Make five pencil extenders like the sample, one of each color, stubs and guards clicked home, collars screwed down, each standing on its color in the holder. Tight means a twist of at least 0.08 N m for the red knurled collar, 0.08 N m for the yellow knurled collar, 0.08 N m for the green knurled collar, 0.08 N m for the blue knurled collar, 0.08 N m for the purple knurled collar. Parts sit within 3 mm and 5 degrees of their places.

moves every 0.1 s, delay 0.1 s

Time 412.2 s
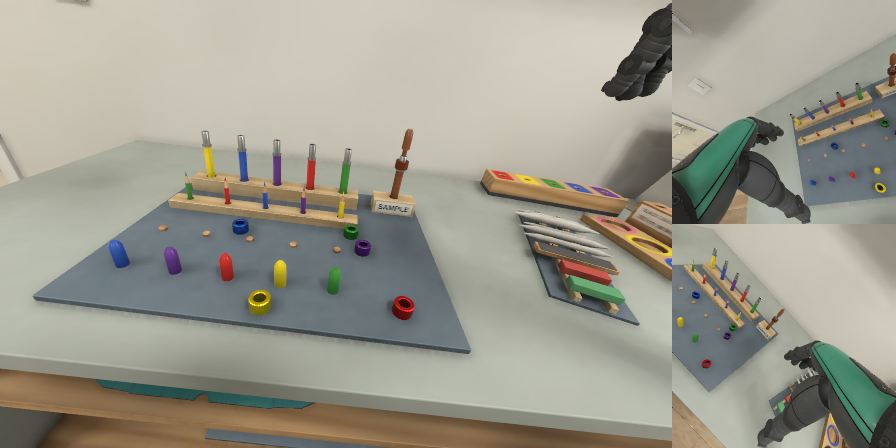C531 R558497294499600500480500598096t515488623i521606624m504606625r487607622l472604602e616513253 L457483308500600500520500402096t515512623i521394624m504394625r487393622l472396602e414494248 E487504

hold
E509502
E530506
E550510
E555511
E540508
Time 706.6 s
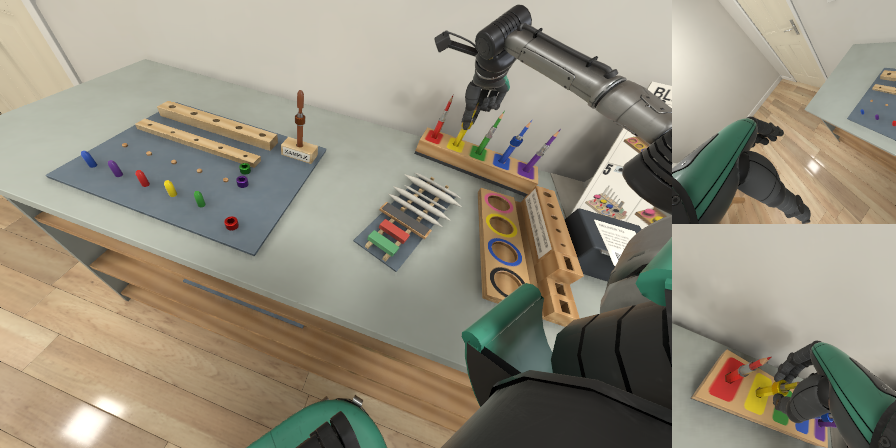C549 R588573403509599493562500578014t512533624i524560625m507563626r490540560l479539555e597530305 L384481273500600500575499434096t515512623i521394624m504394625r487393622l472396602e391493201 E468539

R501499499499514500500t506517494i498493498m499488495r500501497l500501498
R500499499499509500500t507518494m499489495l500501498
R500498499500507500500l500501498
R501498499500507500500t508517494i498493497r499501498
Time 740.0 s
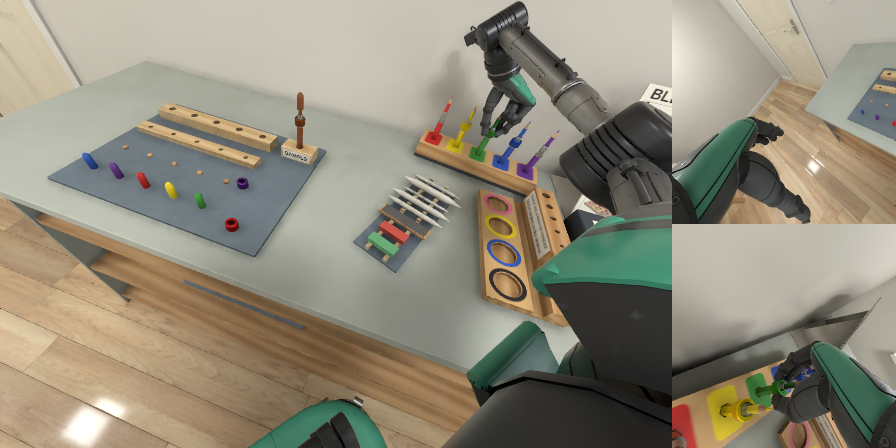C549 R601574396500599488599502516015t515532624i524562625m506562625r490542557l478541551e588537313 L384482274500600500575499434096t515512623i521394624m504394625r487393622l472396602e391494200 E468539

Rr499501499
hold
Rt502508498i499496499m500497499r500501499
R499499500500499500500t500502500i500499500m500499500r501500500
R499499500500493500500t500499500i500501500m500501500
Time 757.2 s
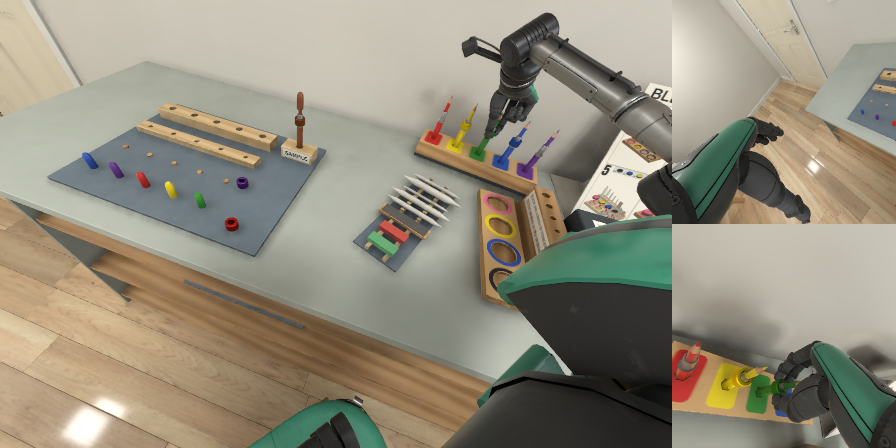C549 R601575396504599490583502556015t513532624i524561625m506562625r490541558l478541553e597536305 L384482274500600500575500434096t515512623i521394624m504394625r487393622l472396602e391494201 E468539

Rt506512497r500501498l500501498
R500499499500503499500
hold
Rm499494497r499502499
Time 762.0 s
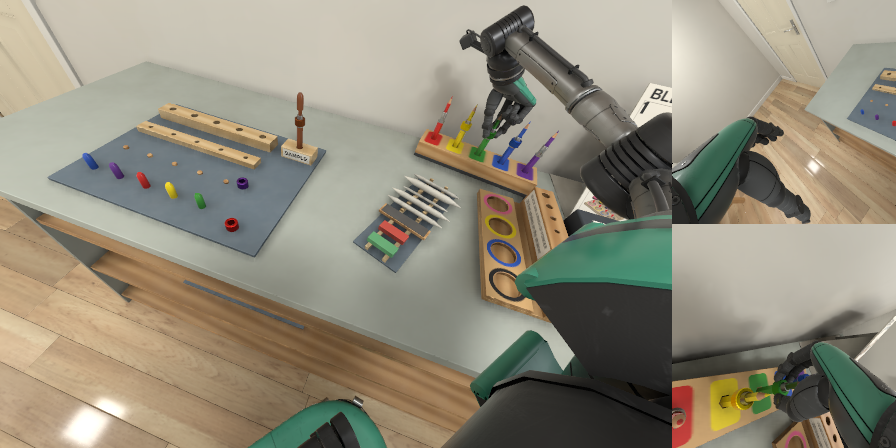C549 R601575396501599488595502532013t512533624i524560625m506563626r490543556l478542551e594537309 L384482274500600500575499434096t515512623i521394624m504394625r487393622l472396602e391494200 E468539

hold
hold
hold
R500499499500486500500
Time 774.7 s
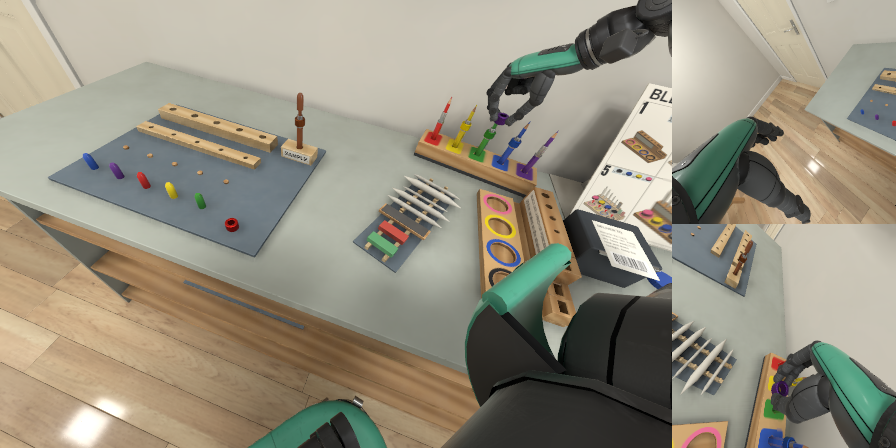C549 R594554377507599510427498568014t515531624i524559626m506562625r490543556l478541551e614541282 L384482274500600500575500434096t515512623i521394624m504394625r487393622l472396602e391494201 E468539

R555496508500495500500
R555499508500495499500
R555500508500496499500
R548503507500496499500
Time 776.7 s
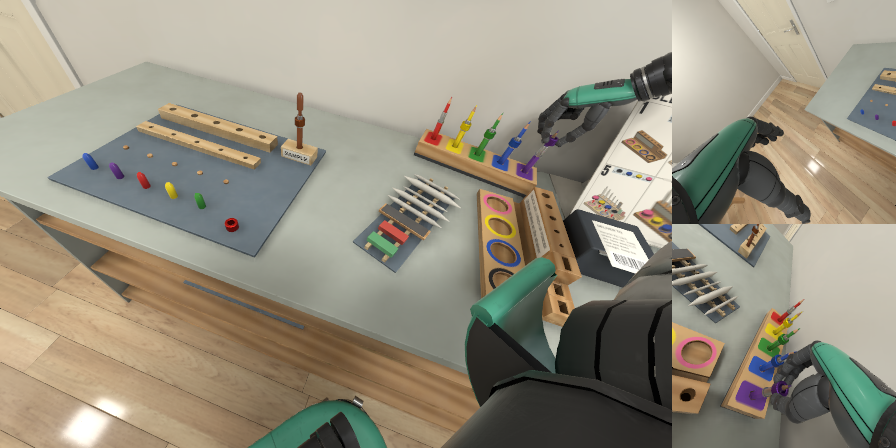C549 R628567381504599509419498559014t515531624i524559626m506562625r490543556l478541551e606531295 L384482274500600500575499434096t515512623i521394624m504394625r487393622l472396602e391494201 E468539

R500503501
R500503502
R500504502
R500505500
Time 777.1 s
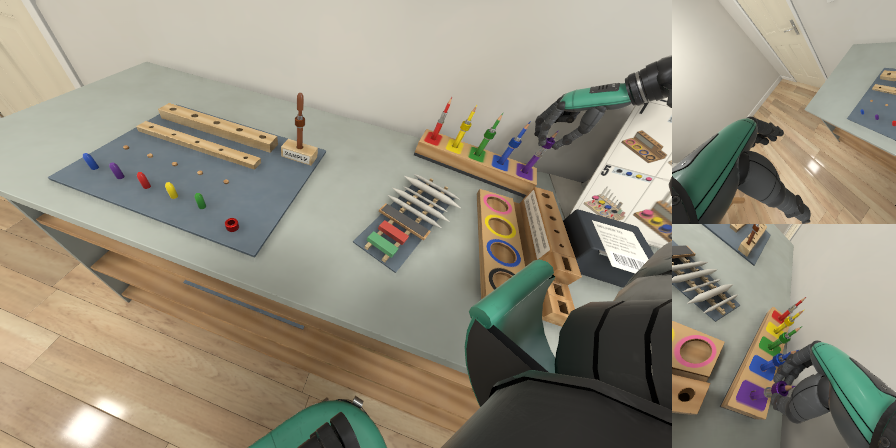C549 R628569382504599509419498559014t515531624i524559626m506562625r490543556l478541551e606531296 L384482274500600500575500434096t515512623i521394624m504394625r487393622l472396602e391494201 E468539

R500504499
R500501499
hold
hold
hold
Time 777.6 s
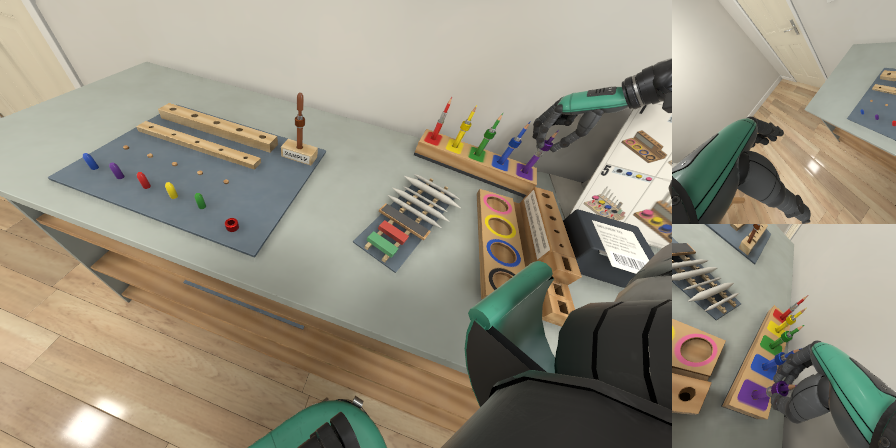C549 R628570382504599509419498559014t515531624i524559626m506562625r490543556l478541551e606532295 L384482274500600500575499434096t515512623i521394624m504394625r487393622l472396602e391494201 E468539

R500505500
R500510499
R500510499
R500507500
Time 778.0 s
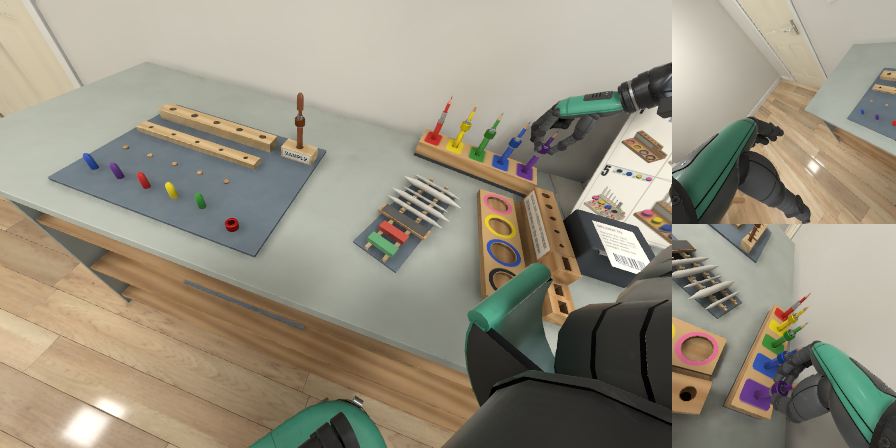C549 R628573382504599509419498559014t516531624i524559625m506562625r490543556l478541551e607532294 L384482274500600500575499434096t515512623i521394624m504394625r487393622l472396602e391494201 E468539

hold
hold
hold
hold
R501502500500501500500t500511497
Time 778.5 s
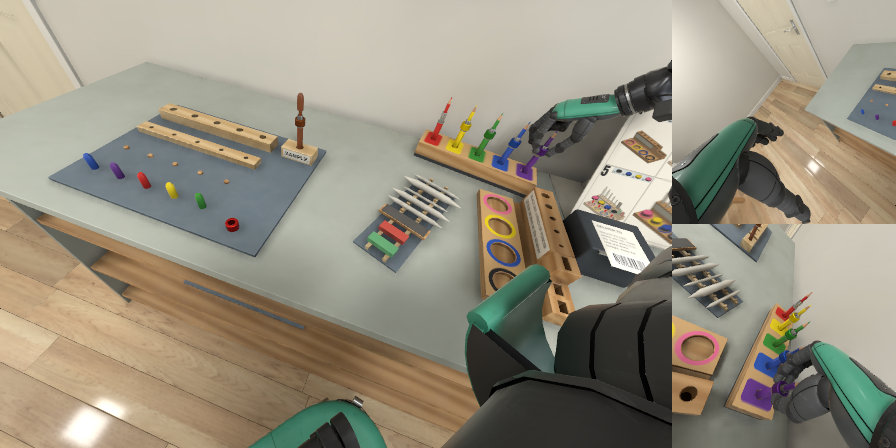C549 R628573382504599509419498559014t515531624i524558625m506562624r490543556l478541551e607532295 L384482274501600500575499434096t515512623i521394624m504394625r487393622l472396602e391494201 E468539

R501502500500504500500
R500503500499516500500m500496498
R500503500500529499500t501511497
R500502500500537499500
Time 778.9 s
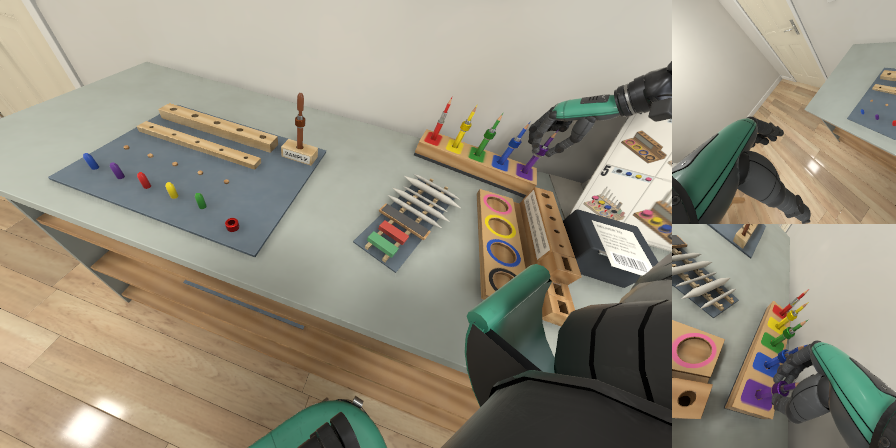C549 R628573382506600508429499571014t514532624i524558625m506563624r490543556l478541551e612536286 L384482274501600500575499434096t515512623i521394624m504394625r487393622l472396602e391494201 E468539

R500502500500543500500
R500502501500548500500e511504471
R500502501500550499500
R500502502501551499500t504511497
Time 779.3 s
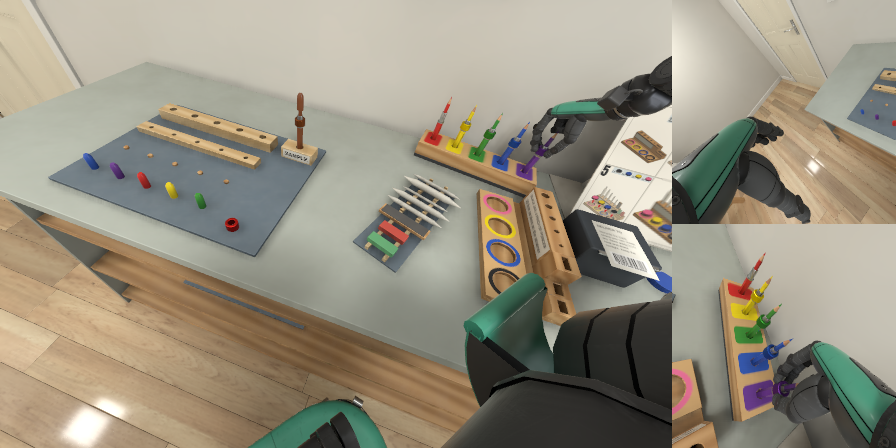C549 R628573382509600502485499599014t514532624i524558625m506563624r490543556l478541551e617537275 L384482274501600500575499434096t515512623i521394624m504394625r487393622l472396602e391494201 E468539

R500502502501552499500e499494505
R501502502500555499500
R501501502500558499500
R502501502500559499500
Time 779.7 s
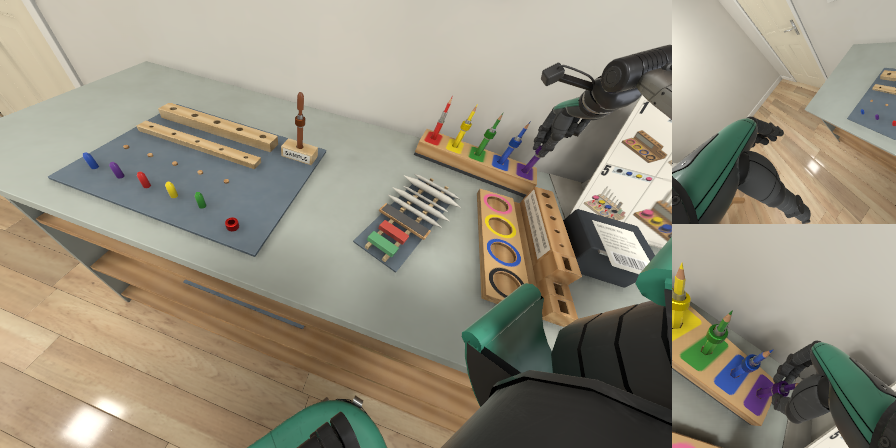C549 R627573382507600495558500582014t515532624i524558625m506563624r490543556l478541551e615534281 L384482274500600500575500434096t515512623i521394624m504394625r487393622l472396602e391494201 E468539

R502501501500559499500
R501501501499559499500
R500501500499550499500
R500500500499529499500
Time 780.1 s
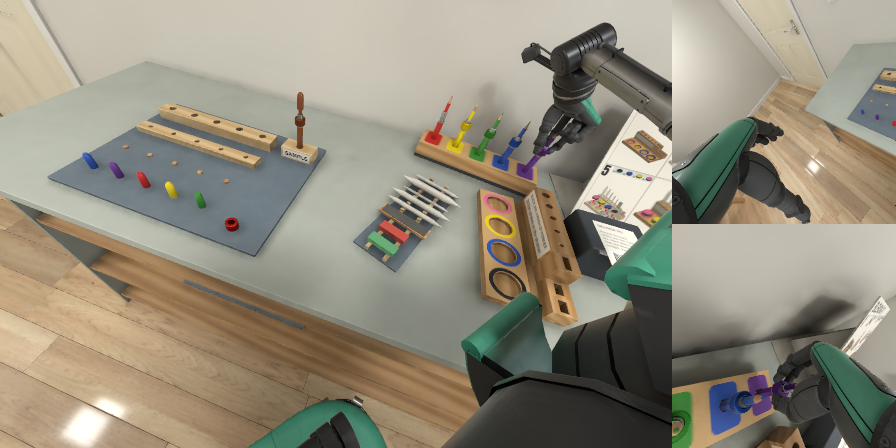C549 R628574383500600492599501512014t515532624i524558625m506563624r490543556l478541551e603532299 L384482274500600500575500434096t515512623i521394624m504394625r487393622l472396602e391494201 E468539

R500500499
hold
hold
R500501500499499499500t501507499i499496499m500497500
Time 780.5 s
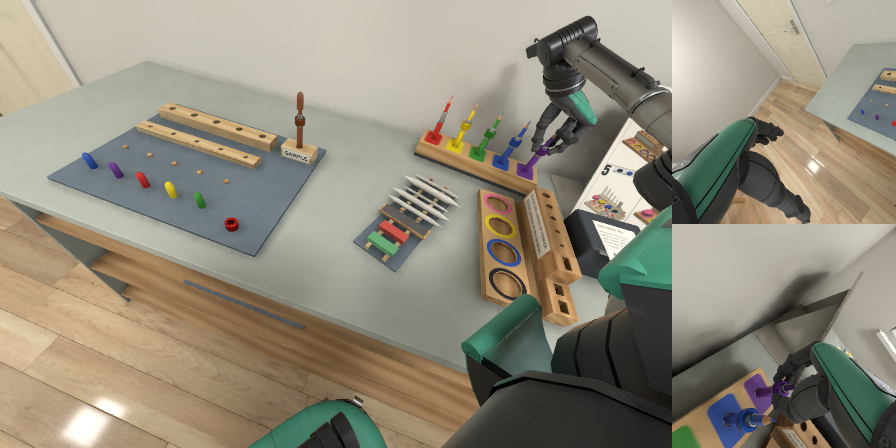C549 R628574383499600491600501496014t515532624i524559625m506563624r490543556l478541551e601532302 L384482274500600500575500434096t515512623i521394624m504394625r487393622l472396602e391494201 E468539

R500501500500494500500t500501500i500499500m500499500
R500501500500475500500t500499500i500501500m500501500
R500501499499455501500t500498500i500501500m500502500
R500501498499444501500t500498500i500502500m500503500e532505453
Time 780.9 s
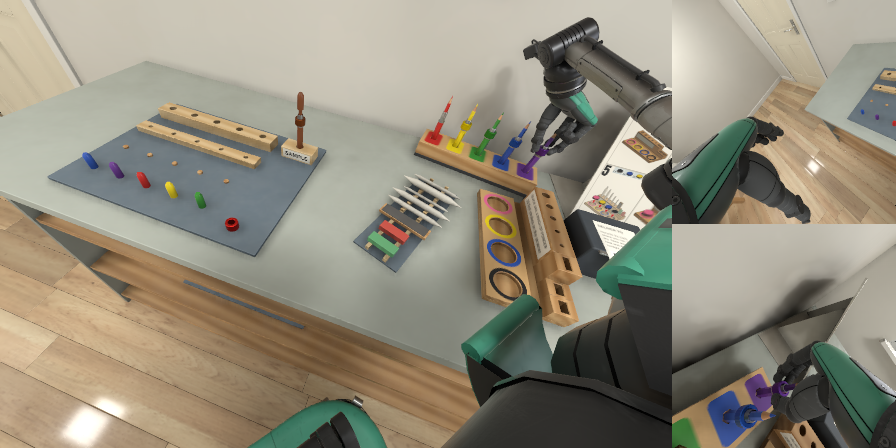C549 R628574383502600490598500520017t515530624i525560626m506564625r490543556l478541551e608532294 L384482274501600500575499434096t515512623i521394624m504394625r487393622l472396602e391494200 E468539

R499500497500442501500i500502500
R499500498500441501500t500499500e520509459
R499498499500442500500m500499500
R500499499501445500500i500504500r500499502l500499501
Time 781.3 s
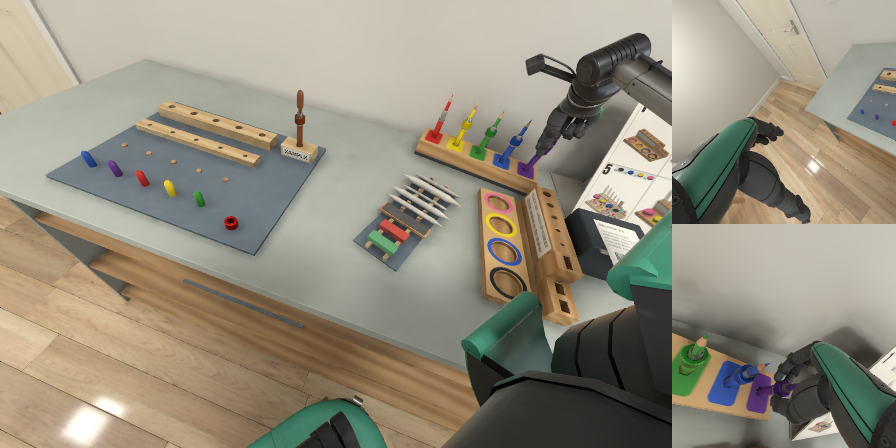C549 R628574382509599494551501586020t515529624i525562626m506566625r490543556l478541551e616535277 L384481273500600500575500434096t515512623i521394624m504394625r487393622l472396602e391493201 E468539

R501499498501447501500r500500503
R501499498501448501500i499503500r500499503l500498505e501509500
R501499499501449501500t500499500r500499507l500500504
R501498500502451501500m500501501l500499503
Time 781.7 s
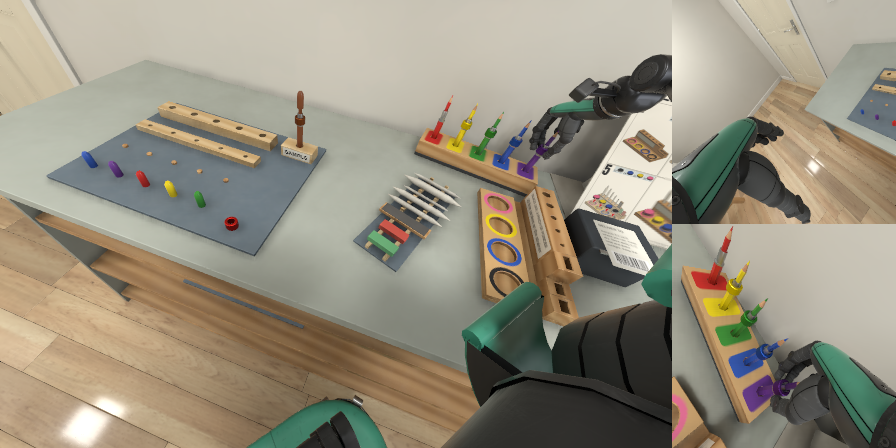C549 R628574382512599502477500597022t515529624i524565626m506565625r491542559l478540554e616538277 L384482274500600500575500434096t515512623i521394624m504394625r487393622l472396602e391494200 E468539

R502500499501454501500l501500502
R501499500501457501500r499500502l500500502
R500498500501469500500l500500502
R500498500501485500500r500499501l500500502
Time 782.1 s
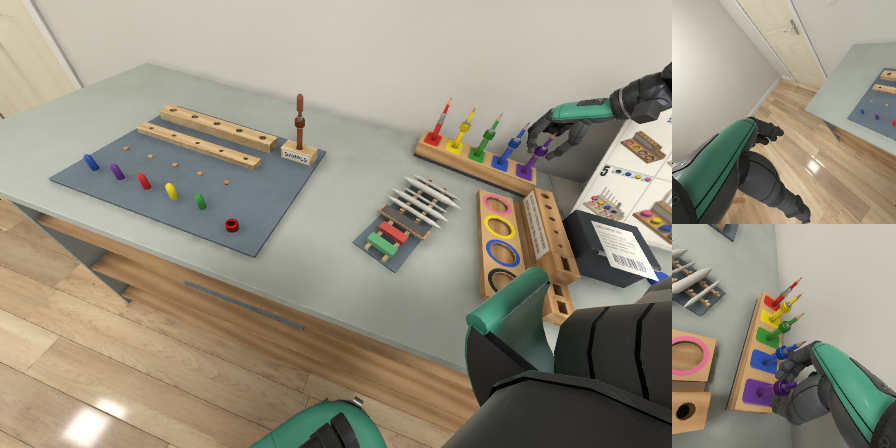C549 R628574382507599510423499564023t515528624i524566626m506566626r490541565l478540557e609534291 L384482274500600500575499434096t515512623i521394624m504394625r487393622l472396602e390494200 E468539

hold
hold
Ri500498500m501499500l501500501
R501499500500502500500t500505500i500494500m501494500
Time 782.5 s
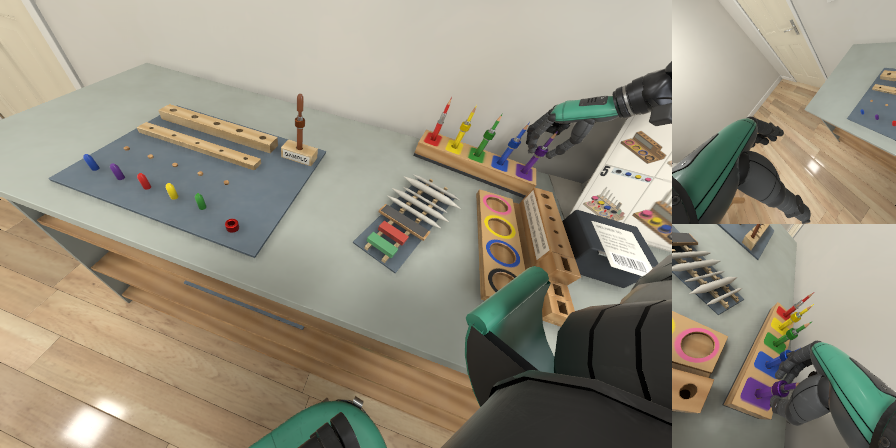C549 R628574382506599512419498558023t515528624i524566626m506566626r490540566l478540559e608533292 L384482274500600500575500434096t515512623i521394624m504394625r487393622l472396602e390494201 E468539

R501498499499505499500
R501498499499519499500i500494500m500494500
R500499500500534500500t500501499i500498499m499498499
R499499500501543500500t500506498i500497499m499496498e519513461
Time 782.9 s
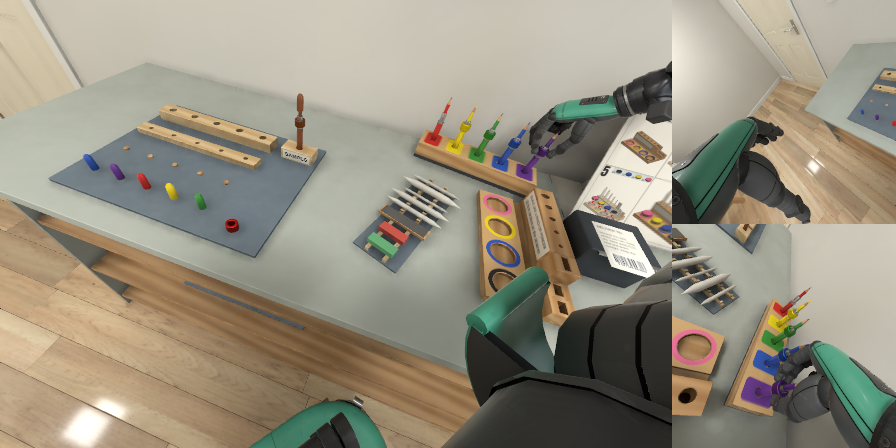C549 R628574382509599509431500573017t515530625i524560626m507562627r490540566l479539559e613536284 L384482274500600500575499434096t515512623i521394624m504394625r487393622l472396602e391494200 E468539

R499500501501547499500t501511497i499496498m499494497r500500497l500500497
R499499501501550499500t501513497i499494498m500493497
R499499501501550500500t501512497r500500497e504497490
R500499501501551500500t501511497r500500497l501500498
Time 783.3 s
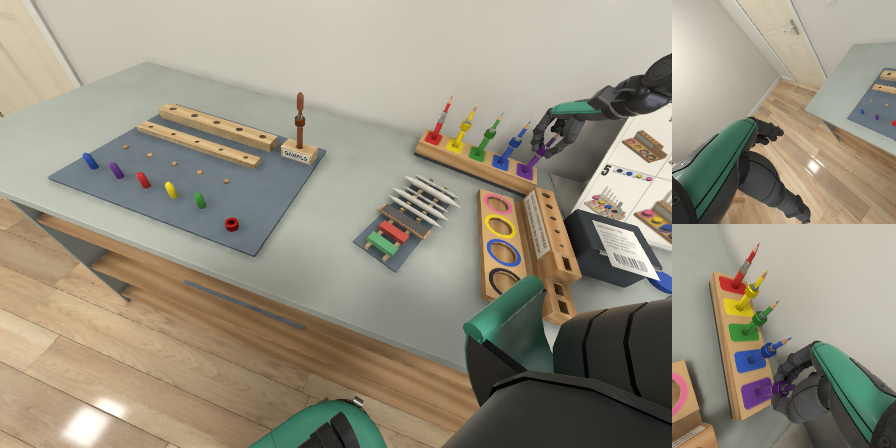C549 R628573382512599501493500600015t515532624i524560625m506562626r490540563l479540557e617536274 L384482274500600500575499434096t515512623i521394624m504394625r487393622l472396602e391494201 E468539

R500499502500553500500r500500497l501501498
R500498502500556499500m499492497l501501498
R501498502500558499500r500500497l500500498
R501498501500559499500
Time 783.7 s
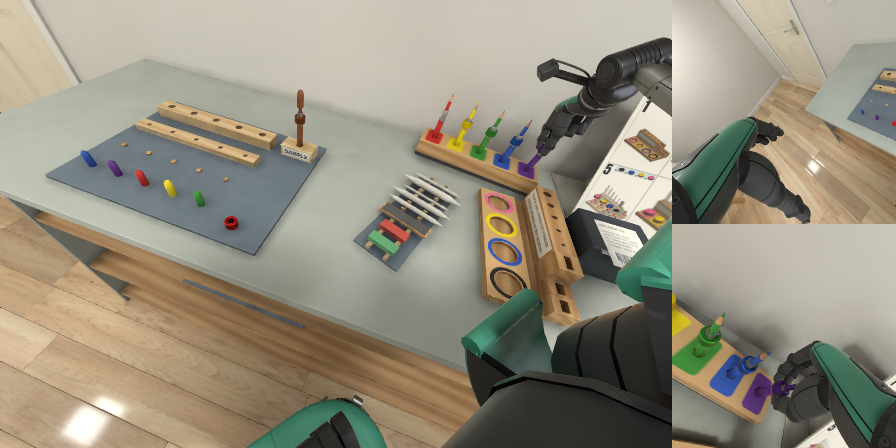C549 R628573382509599492565500576015t515532624i524560625m506562626r491540560l479540554e613533283 L384481273500600500575500434096t515512623i521394624m504394625r487393622l472396602e391493201 E468539

R501499501499559499500r500501497l500500498
R501499501499558499500e462495553
R500499499499542499500
R499499498499519499500r499501499l500501499
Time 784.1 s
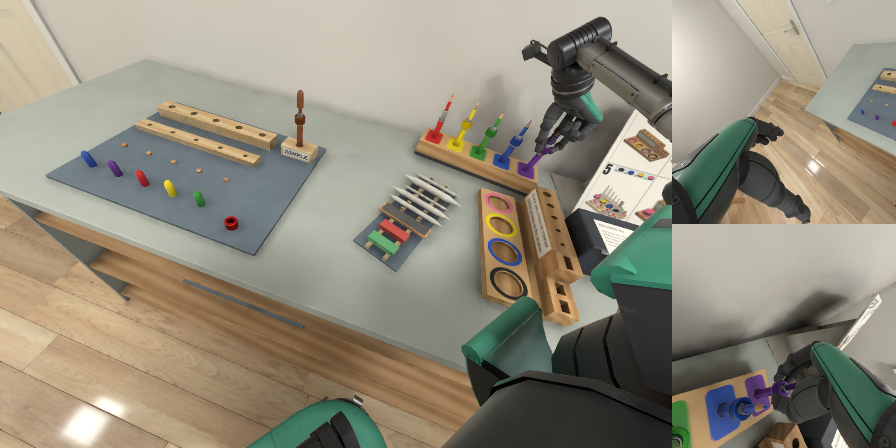C549 R628574383499599488600501505014t515531624i524559625m506562626r491540557l479540552e601532302 L384482274500600500575500434096t515512623i521394624m504394625r487393622l472396602e391494200 E468539

hold
hold
R500500499500499500500t501510497i499496499m500494497r500501499l500501499
R500500500500494500500t500504499i499498500m500497499
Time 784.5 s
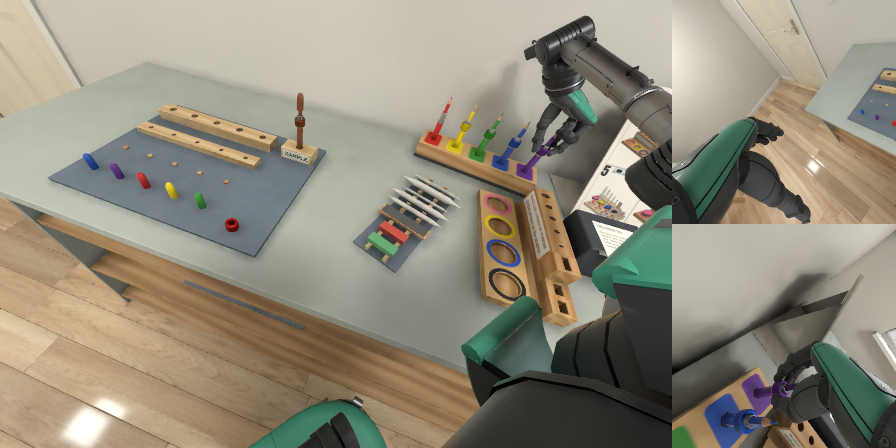C549 R628574382499599488600501496014t515531624i524559625m506562626r490541557l478541552e600532303 L384482274500600500575499434096t515512623i521394624m504394625r487393622l472396602e391494201 E468539

R500500500500475500500t500499500i500501500m500501500r500499500l500499500
R500500499500455500500t500499500r500499501l500499501
R499499497500444500500t500499500i500502500m500502500e534505451 Le500500501
R499499497500442501500t500498500i500502500m500503500
